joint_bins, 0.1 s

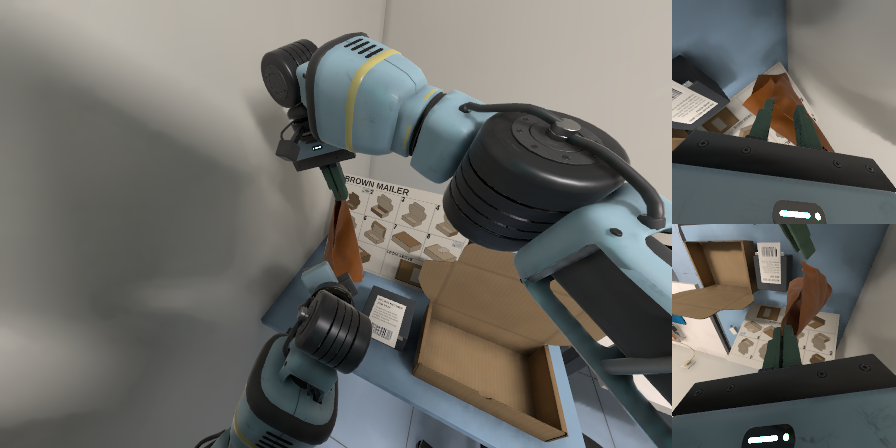R joints 130 -11 -90 39 90 -115 60, 571 -8 1126, -1 -33 -94, 21 92 -33, 2. L joints 43 -9 -46 121 -34 -101 -30, 484 18 971, 82 7 -57, 48 47 74, 30. Torso joints 436. Base. Camera 183 0 1359, 78 0 -63, 0 -100 0

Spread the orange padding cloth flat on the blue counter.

128 128 128 128 128 128 128 0 128 128 128 128 128 128 128 69 128 128 128 128
